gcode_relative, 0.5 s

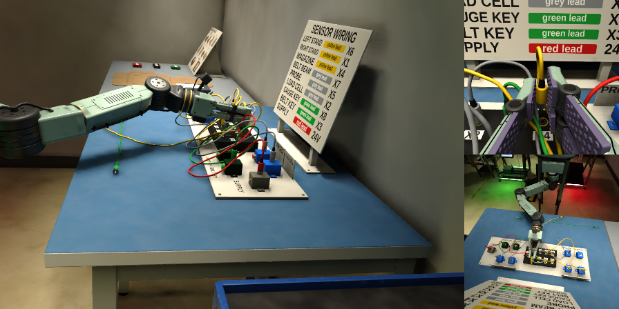R 1003 -55 100, 98 0 -19, 0 -100 1, 11. Base. Camera 715 -1257 397, 21 92 -32, 98 -19 9

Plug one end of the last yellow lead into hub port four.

G91 G1 X-0.1 Y6.4 Z-17.0 A-0.4 B-0.3 C0.0 S0.0
